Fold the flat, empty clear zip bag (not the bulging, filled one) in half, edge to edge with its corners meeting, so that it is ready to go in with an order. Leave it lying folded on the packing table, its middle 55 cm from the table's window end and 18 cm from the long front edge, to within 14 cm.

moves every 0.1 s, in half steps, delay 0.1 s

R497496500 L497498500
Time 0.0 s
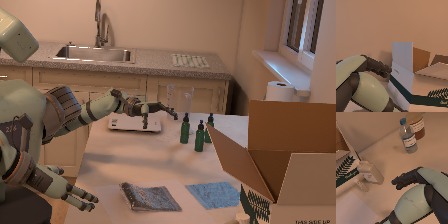C517 R464611476540545580576533444081t513490603i518589604m503590605e371629439 L504623623538533414410535474081t513510603i518411604m503411605e402653661

R497490503e494486497 L497492503e497488506
R496478504e482456496 L497478503e492466514
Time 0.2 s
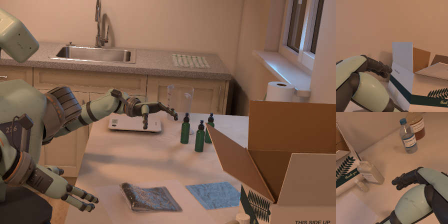C517 R464611476540545580576534444081t513490603i518589604m503590605e371629439 L504623623538533414410535474081t513510603i518411604m503411605e402653661

R494462503499500499500e472430498 L494464503499500499500e489446520
R494450503e473418502 L494454503e489434526
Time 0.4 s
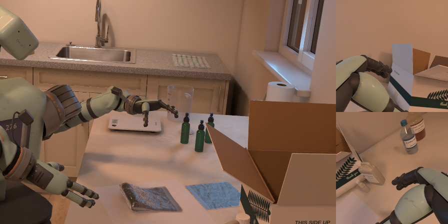C517 R464608477540545580576533444081t513490603i518589604m503590605e370625438 L504620624538533414410535473081t513510603i518411604m503411605e402650663

R496444502e480418503 L496446502e495426531
R499450499e485430505 L499450501e498436526
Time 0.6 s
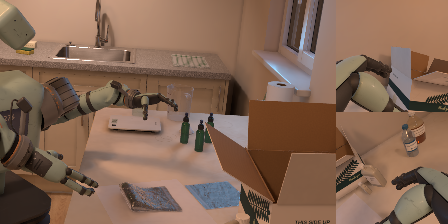C517 R463602477540545580576533444081t513490603i518589604m503590605e367615438 L503614624538532413410535473081t513510603i518411604m503411605e400642666

R499458499e487442507 L500456500e498444520
R499458499e487442507 L500456500e498444520
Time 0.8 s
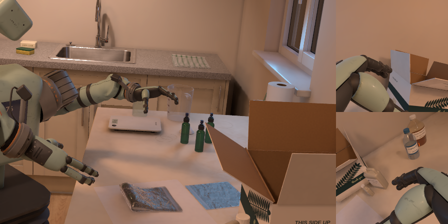C517 R464596477540545580576533444081t513490603i518589604m503590605e365607439 L503609624538532413410535473081t513510603i518411604m503411605e400635669

R499460499e489444506 L497460500e498446517
R497464500e492452506 L497464500e499452516
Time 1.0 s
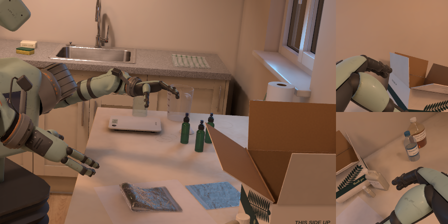C517 R464592477540545580576533444081t513490603i518589604m503590605e364601440 L503604624538532413410535473081t513510603i518411604m503411605e400628671

R499466501e492454506 L499464499e500452514
R500464500e492448506 L500462500e500446517
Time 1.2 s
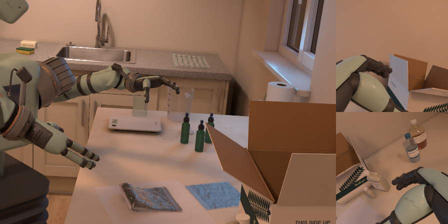C517 R464588477540545580576533444081t513490603i518589604m503590605e363595440 L503601624538532413410535473081t513510603i518411604m503411605e400623673

R501468499e492450506 L500466500e499448516
R500482497e492462506 L499480499e497462509
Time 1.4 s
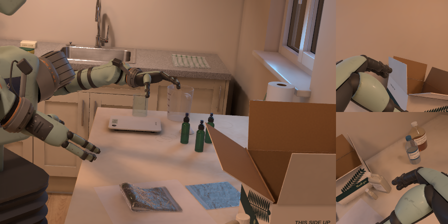C517 R464585477540545580576533444081t513490603i518589604m503590605e362589441 L504597624538532413410535473081t513510603i518411604m503411605e400617675

R499494499e494480503 L499492499501500501500
hold
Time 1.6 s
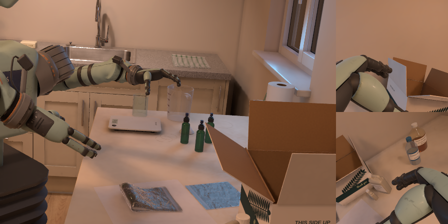C517 R464583476540545580576533444081t513490603i518589604m503590605e361585442 L504595624538532413410535473081t513510603i518411604m503411605e399613676

R499500499501500501500
hold
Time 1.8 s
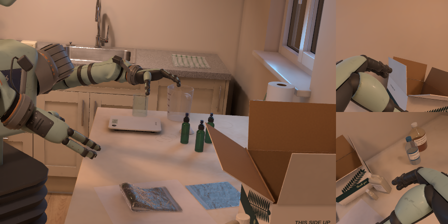C517 R464584476540545580576533444081t513490603i518589604m503590605e360584442 L503596624538533414410534474081t513510603i518411604m503411605e399612676

hold
L517512505506500503500e521520498
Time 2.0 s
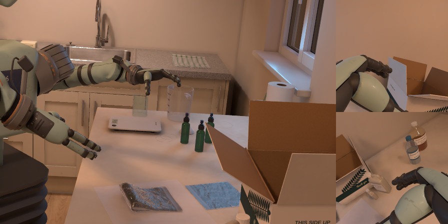C517 R464584476539544580576534444081t513490603i518589604m503590605e361585442 L504596623538533414410534474081t513510603i518411604m503411605e399612676

L537530511510500507500e547538495
L553546509516502512500e559528502
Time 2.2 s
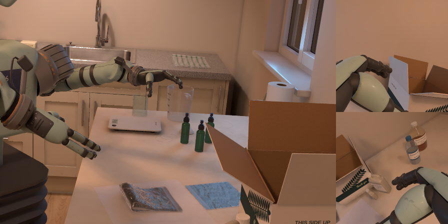C517 R464584476540544580576534444081t513490603i518589604m503590605e361584442 L506598624537536414409534475081t513510603i518411604m503411605e401613676

L561558506524502515500e564502514
L558564500529500516500e563484519
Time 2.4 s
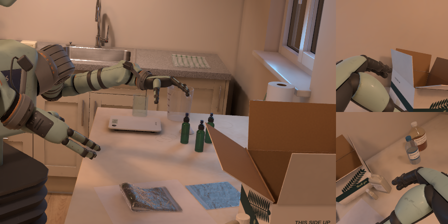C517 R464584476540544580576534444081t513490603i518589604m503590605e361584442 L513605625534544417407530478081t513510603i518411604m503411605e408617676

L549564495529498516500
L542562491531496516500
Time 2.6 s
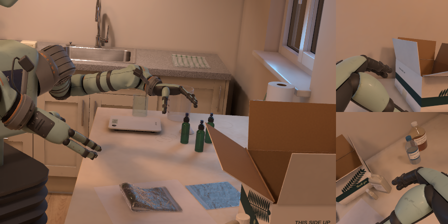C517 R464584476539545580576534444081t513490603i518589604m503590605e361585442 L519613625531554422405527481081t513510603i518411604m503411605e415616678

L537560491531494516500
L532558489530492515500
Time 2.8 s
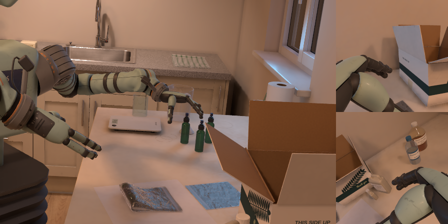C517 R464584476540544580576534444081t513490603i518589604m503590605e361584442 L524621624528565429404523483081t513510603i518411604m503411605e421614679

L529556487530492515500
L528552485530492515500
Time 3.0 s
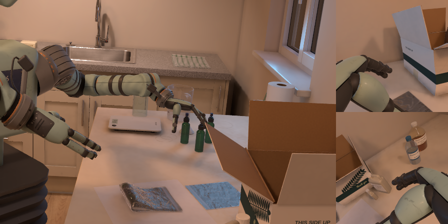C517 R464584476540544580576534444081t513490603i518589604m503590605e361584442 L528628623526574438403519482081t513510603i518411604m503411605e427613679

L527550487530490515500
L527548487530488515500
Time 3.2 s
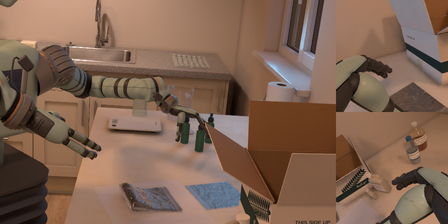C517 R464584476540545580576534444081t513490603i518589604m503590605e361584442 L531635622523582447403515481081t513510603i518411604m503411605e434613679

L525546485530486515500
L524544484529486514500e565508476
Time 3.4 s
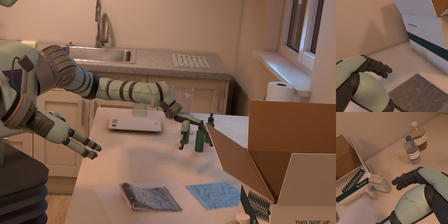C517 R464584476540545580576534444081t513490603i518589604m503590605e361584442 L534641621520589458403512478081t513510603i518411604m503411605e440614677

L525542483527488515500
L525540480526488516500
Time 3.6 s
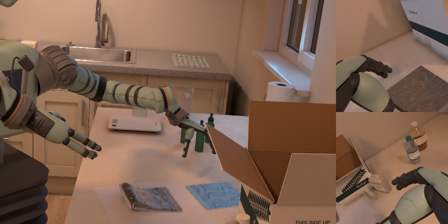C517 R464584476540545580576534444081t513490603i518589604m503590605e361584442 L537647619517593469404509474081t513510603i518411604m503411605e447614675

L526536478527486518500
L525534477527488518500
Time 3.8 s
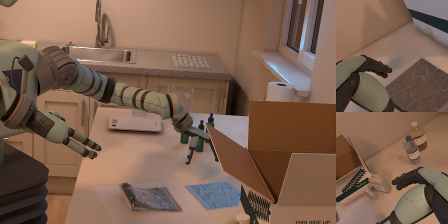C517 R464584476540545580576534444081t513490603i518589604m503590605e361584442 L540652617512597479405505470081t513510603i518411604m503411605e455614671

L525530477526490516500
L518520481521492512500
